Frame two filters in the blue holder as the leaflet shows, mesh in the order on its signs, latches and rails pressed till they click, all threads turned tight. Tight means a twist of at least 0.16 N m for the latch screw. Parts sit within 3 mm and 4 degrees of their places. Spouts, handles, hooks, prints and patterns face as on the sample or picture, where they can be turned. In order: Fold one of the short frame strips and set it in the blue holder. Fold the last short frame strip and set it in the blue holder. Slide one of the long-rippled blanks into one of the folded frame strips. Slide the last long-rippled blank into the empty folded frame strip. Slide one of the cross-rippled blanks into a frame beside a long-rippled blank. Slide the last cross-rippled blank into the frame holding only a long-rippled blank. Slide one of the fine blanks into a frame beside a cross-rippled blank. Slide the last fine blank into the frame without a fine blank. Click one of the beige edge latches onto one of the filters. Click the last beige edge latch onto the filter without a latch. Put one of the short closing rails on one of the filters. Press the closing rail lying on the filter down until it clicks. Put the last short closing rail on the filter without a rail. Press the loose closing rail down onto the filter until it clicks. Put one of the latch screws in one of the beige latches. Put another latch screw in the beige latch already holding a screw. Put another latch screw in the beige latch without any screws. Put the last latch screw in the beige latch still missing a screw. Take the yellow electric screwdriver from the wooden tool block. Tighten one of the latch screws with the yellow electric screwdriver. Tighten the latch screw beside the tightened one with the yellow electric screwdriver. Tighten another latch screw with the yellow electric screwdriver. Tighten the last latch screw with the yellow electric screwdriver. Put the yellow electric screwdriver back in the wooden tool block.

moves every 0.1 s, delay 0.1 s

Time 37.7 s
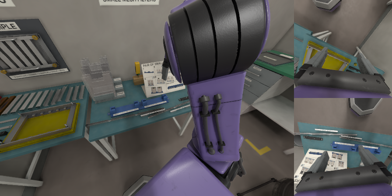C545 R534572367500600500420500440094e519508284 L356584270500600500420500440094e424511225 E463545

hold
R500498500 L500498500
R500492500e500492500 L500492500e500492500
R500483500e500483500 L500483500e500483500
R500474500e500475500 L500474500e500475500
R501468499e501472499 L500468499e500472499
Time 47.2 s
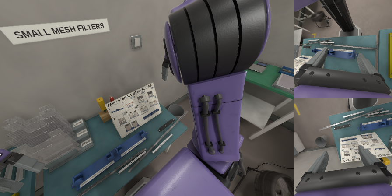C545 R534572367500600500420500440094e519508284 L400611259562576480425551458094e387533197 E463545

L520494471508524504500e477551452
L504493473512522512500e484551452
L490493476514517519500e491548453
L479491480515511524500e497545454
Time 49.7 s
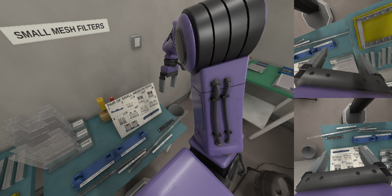C545 R529591356500595470429479433094e525508293 L386601240500600500401500488094e385570160 E463545

R478548440467475507500e536512541
R476540436467471510500e540516543
R476529434468468512500e544521544
R477519436471466515500e548526543
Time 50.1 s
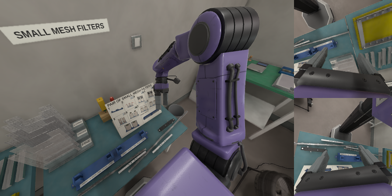C545 R521607336506578437453447429094e536511306 L386601240500600500401500488094e385570160 E463545

R481509442476466515500e550531541
R487503451483467513500e552537538
R493500463492471508500e552543534
R498500477502477504500e553547529
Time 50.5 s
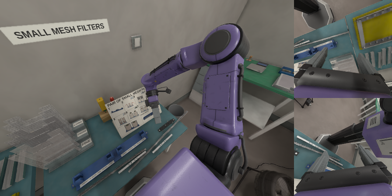C545 R515611317524561424491424436094e552521320 L386601240501600500401501488094e385570160 E463545

R501500491512484502500e553550523
R501500504520492503500e552552517
R500499516526499505500e551553510
R499496526530507507500e549552503
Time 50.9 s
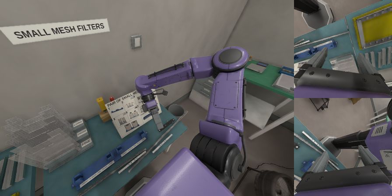C545 R515611314535571439506433426094e569537329 L386601240500600500401501488094e385570160 E463545

R499493533532513509500e546549496
R501491538532519510500e542546491
R505488540530522510500e538542487
R509486540528524509500e533537485
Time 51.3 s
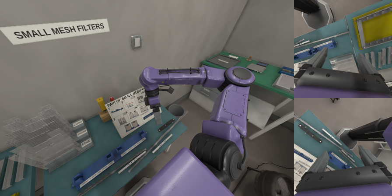C545 R515609325520592465498465406094e585554328 L386601240501600500401501488094e385570160 E463545

R512485537525525508500e527531484
R513486533522524507500e524526484
R513488528518521506500
R512490522513516504500
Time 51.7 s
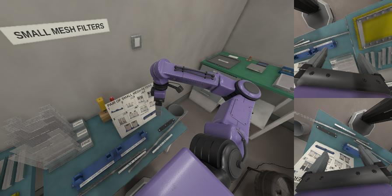C545 R520603338503600492470493405094e597567322 L386601240500600500401500488094e385570160 E463545

R509492514509511503500
R505495508
hold
hold
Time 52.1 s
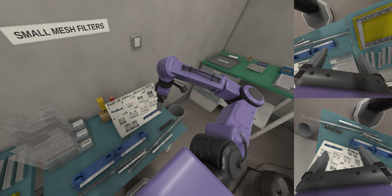C545 R522601342500600500461500408094e599570320 L386601240500600500401500488094e385570160 E463545

hold
E503501
E521506
E551514
E585523
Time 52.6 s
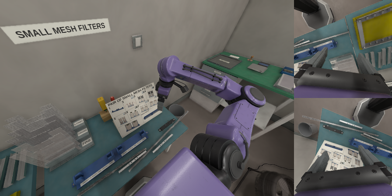C545 R526601341500600500457500410094e603569316 L386601245500600500400500492094e382569165 E465546

E608529
E614531
E599527
E567518
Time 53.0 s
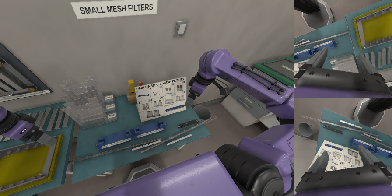C552 R571599322500600500423500436094e630567267 L403599293500600500406500534094e366567221 E490552

hold
hold
hold
hold
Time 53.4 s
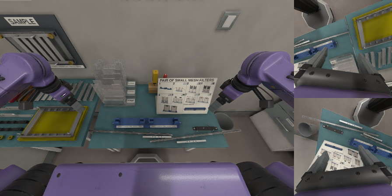C555 R585598309500600500414500450094e634566245 L415598309500600500413500550094e366566245 E500555

hold
hold
L510516498500508500460
L521533496500516500460
L529547495500522501460
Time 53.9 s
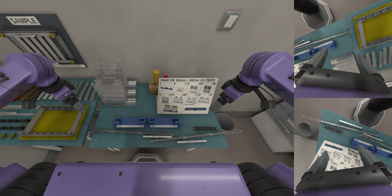C555 R586598309500600500413500450094e634566245 L418602309500600500417500556061e366566246 E500555

L532550494501523500460
L532551494501524500500
L532551494501524499500e503500518
L532551494500524499500
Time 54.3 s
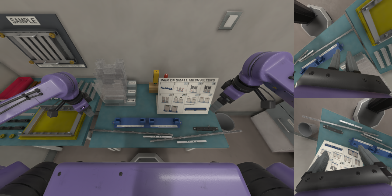C555 R586598309500600500413500450094e634566245 L427617307499600500433500574021e367566249 E500555

L532550494500524499500
L532550494501524500500
L532550494501524500500
L533551493501524499500
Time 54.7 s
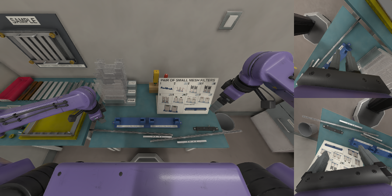C555 R586598309500600500413500450094e634566245 L439636305499600500459500591021e370564261 E500555

L532551493500524499500e517507541
L532552494500524499500e520514542
L531552494500524499500
L530553495501524499500
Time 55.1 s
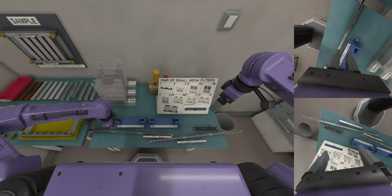C555 R586598309500600500413500450094e634566244 L450654303499600499485500599021e377568276 E500555

L527551495501523499500
L518543496501517499500
L509532498
L503519500
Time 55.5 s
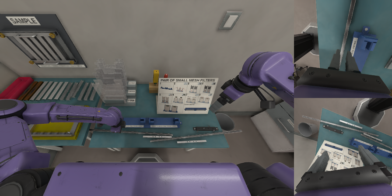C555 R586598309500600500413500450094e634566244 L457669302500600500507500600021e384574286 E500555

hold
hold
hold
hold
L496502500
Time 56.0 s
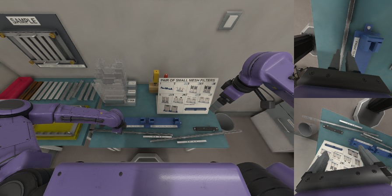C555 R586598309500600500413500450094e634566244 L457671302500600500507500600021e385575286 E500555

L493505500500499501500
L494509499
L497512499e499508499
L499513500500500500500
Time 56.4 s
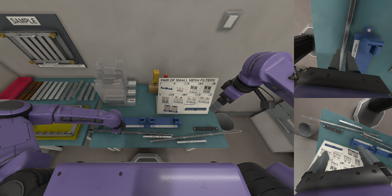C555 R586598309500600500413500450094e634566245 L455673302500600500506500600021e385575286 E500555

L500514500
L500514500
L500514500
L500510500
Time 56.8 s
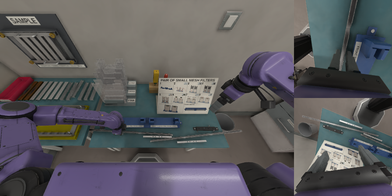C555 R586598309500600500413500450094e634566244 L455678302500600500506500600021e386578286 E500555

hold
hold
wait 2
L500500500500500500479
hold
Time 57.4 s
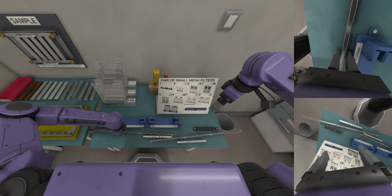C555 R586598309500600500413500450094e634566245 L455680302500600500506500600021e386579287 E500555

hold
hold
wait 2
R496500501500503507460 L501491500
R491501503500505514460 L505483500
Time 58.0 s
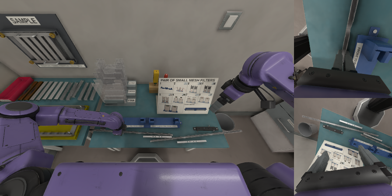C555 R585598309499600500413499450086e634566244 L455679302500600500506500600010e386579287 E500555

R488501504499507520460 L521483499
R487500504499507522481 L538489498e526502524
R487500505499508523500 L552496497e540508533
R487500505498508523500 L557499496e545511533
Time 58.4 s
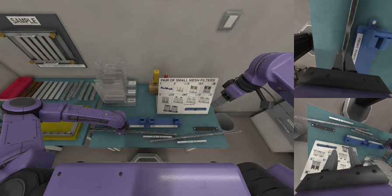C555 R582598310478598500412480457037e634569242 L463675302499600500506500600010e390578290 E500555

R487499505498507523500 L559500496
R487498505497507523500 L556496496
R487498505497507523500 L540480497
R487498505496507522500 L521461499e509481507
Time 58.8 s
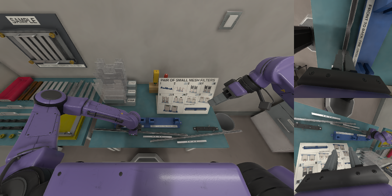C555 R577597312453588500417456465037e634573238 L482674300499600500506500600010e406580301 E500555

R487498504496506522500 L506444500500500499500e494467500
R486497504496506522500 L500434500e489461496
R487497504495505522500 L499430500e488457494
R489497504495505523500e500505494 L500429499499499500500e491457493
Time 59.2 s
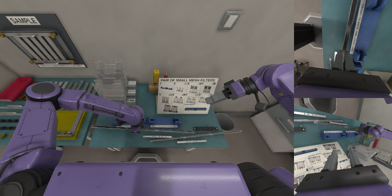C555 R572597314430571500431432475037e634576235 L485653300500600501506499600010e407568302 E500555

R489497504494505523500e500504495 L500430499e490458490
R489496504494505523500 L500429500e491457488
R488496504494504522500 L499429500500499501500e493459487
R489495504494504522500 L499429500e494460485
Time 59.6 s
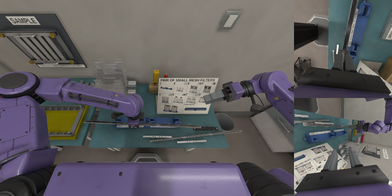C555 R569596315415553500448416482037e634577234 L485632300500600500505500600010e404557300 E500555

R490495505494503522500 L499429500e495461483
R491496505493503523500 L500429500e495461481
R491496505493502523500 L499428501499499500500e496464480
R490496505493502523500 L498428502e497467480
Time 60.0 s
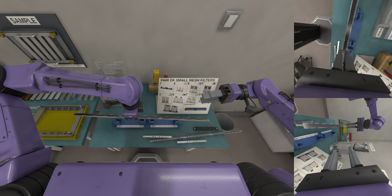C555 R565594317403526500474404491037e634577234 L485605300500600501504499600010e402541293 E500555

R490495505493502522500 L494429505e496470479
R490495504493501521500 L489431509500499500500e494474478
R488497503495501515500 L480436517e490481478
R484499502 L471444525
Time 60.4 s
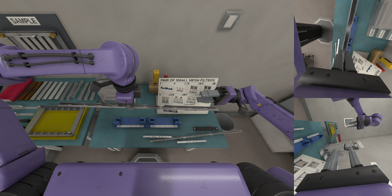C555 R562593318400502500498400499037e634576238 L482582303500600501503499600010e400532286 E500555

R487500501 L461461534500499500500
R491500500 L455481539
L459511536
L467537529500499501500e479530502
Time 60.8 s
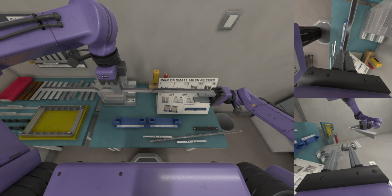C555 R558593318400500501500400500037e634575239 L471573313500600500502500600010e395532281 E500555

L479557518500499501500e482536507
L488563510e486535508
L495547504
L498525501
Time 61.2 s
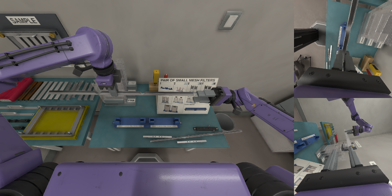C555 R558593318400500501500400500037e634575238 L463592319499600500501500600010e389544283 E500555

hold
hold
hold
hold
R481499500
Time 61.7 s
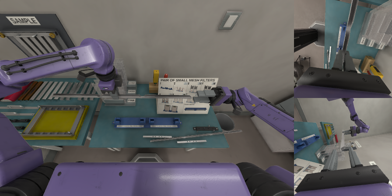C555 R558593318400500501500400500037e634575239 L463594319499600500501500600010e388545283 E500555

R463499499
R453499499
R455500499
R461500499
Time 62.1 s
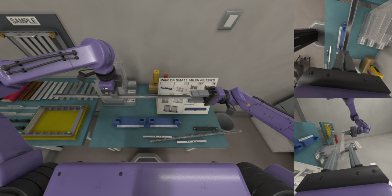C555 R547592318400500500500400500037e634572244 L463594319499600500501500600010e388545283 E500555

R468501499
R479500499
hold
hold
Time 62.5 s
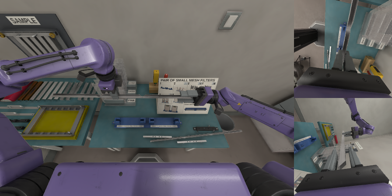C555 R537593318400500500500400500037e633569249 L463594319499600500501500600010e388545283 E500555

hold
hold
R500500500500500500464
hold
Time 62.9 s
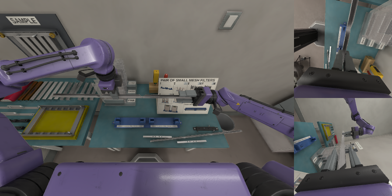C555 R537593318400500501500400500022e633569249 L463594319499600500501500600010e388545283 E500555

hold
hold
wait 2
L500500500500500500530
hold
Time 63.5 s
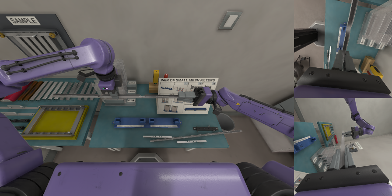C555 R537593318400500501500400500015e633569249 L463594319499600500501500600024e388545283 E500555

hold
hold
L500495500
L500485500
L496478499500497497500
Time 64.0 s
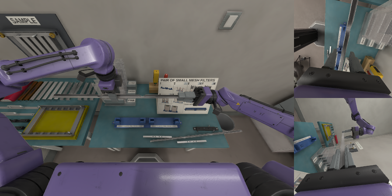C555 R537593318400500501500400500015e633569249 L463594319499600500501500600040e388545283 E500555

L489477498500492492500
L480481497499487487500
L474486497498484484500
L471489497497483483500
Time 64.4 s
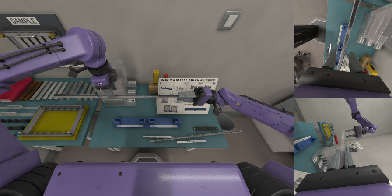C555 R537593318400500501500400500015e633569249 L459586319509600500492500600040e381546275 E500555

L470491497496483483500
L470492497496484483500
L470493497495484484500
L470493497494485484500
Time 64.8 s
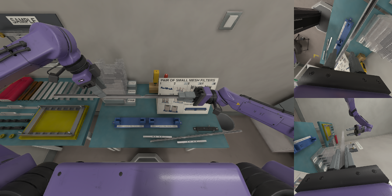C555 R537593318400500501500400500015e633569249 L449583318529596500473508596040e372554262 E500555

L470493497493485484500
L469493497493485483500
L469493497492485483500
L470494496491485484500
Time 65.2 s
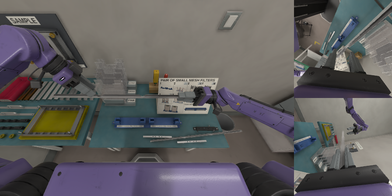C555 R537593318400500501500400500015e633569249 L440581317544590500461520590040e369560254 E500555

L470494496490486484500
L469493497490487484500
L469493497489487484500
L469493497489488484500
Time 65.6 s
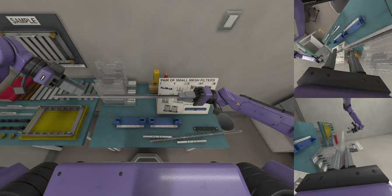C555 R537593318400500501500400500015e633569249 L430579316561579499452538579040e366567245 E500555

L469493497488488483500
L468494497488489483500
L468495497487490483500
L468496497486490484500
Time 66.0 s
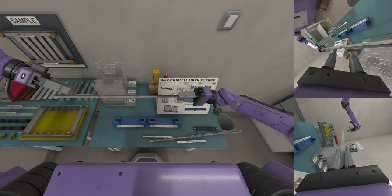C555 R537593318400500501500400500015e633569249 L418576315577564499451559564040e366572237 E500555

L468497497486491484500
L468500497485491484500
L468503497485492484500
L469507497485493484500
